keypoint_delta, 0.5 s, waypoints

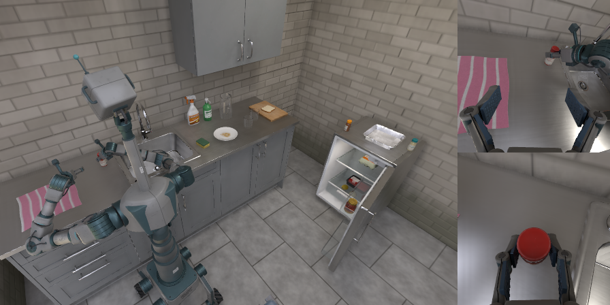R -880 1094 1318, -66 66 37, 48 -1 88, 42. L -858 939 999, -31 48 82, 87 -20 45, 96. Base. Camera 1331, 0 62 78, 100 0 0

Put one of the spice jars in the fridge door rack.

R515466497504498511496499493 L500500500
